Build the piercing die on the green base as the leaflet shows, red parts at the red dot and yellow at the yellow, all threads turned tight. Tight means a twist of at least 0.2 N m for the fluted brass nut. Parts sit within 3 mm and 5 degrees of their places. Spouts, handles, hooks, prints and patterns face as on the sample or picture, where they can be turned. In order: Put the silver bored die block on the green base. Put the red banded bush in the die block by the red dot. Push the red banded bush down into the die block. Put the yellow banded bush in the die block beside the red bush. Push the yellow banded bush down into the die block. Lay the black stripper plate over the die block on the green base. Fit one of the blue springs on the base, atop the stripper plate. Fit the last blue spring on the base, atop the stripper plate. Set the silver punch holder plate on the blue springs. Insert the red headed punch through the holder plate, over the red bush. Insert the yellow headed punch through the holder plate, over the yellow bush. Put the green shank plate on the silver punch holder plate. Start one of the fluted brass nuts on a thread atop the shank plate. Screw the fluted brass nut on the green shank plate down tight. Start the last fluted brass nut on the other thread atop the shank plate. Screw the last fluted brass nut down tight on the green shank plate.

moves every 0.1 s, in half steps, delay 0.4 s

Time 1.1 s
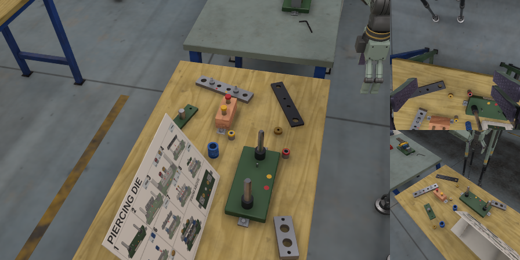C546 R611688470500600500486500401120e633660552

hold
B501501500
B502505498
B504511496
B506517494
B508521493
B510526491
B511530489
B513534488
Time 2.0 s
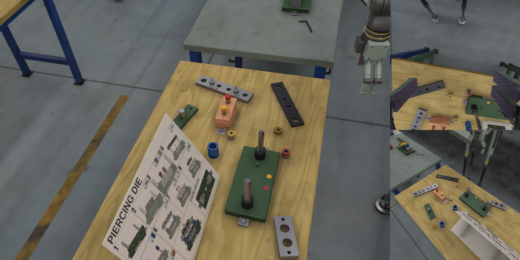C546 R610688470500600500486500401120e633660550

B514537487
B516541486
B516543485
B517544484
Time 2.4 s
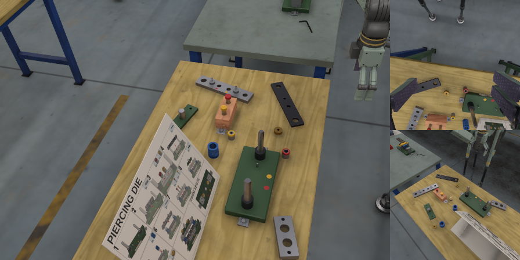C546 R604688463500600500483500401120e629660543

B517544484
B517544485
B517544485
B516542485
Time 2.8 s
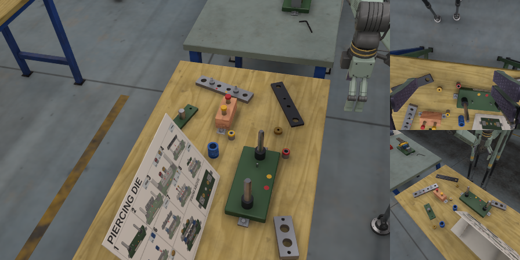C546 R595688453500600500479500402120e623660532

B516540485
B515538486
B513535488
B512532489
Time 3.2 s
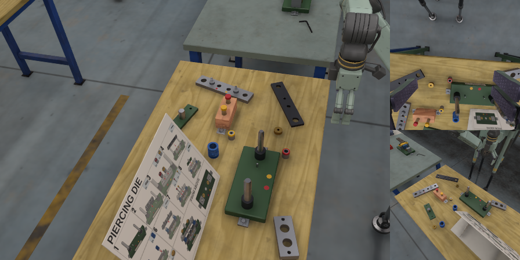C546 R584688442500600500475500403120e616660520

B510527491
B508522492
B506517494
B505512496
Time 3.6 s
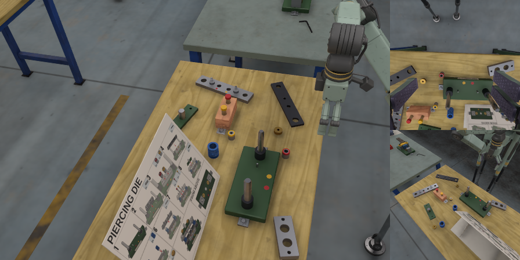C546 R574688433500600500471500404120e609660510

hold
hold
hold
hold
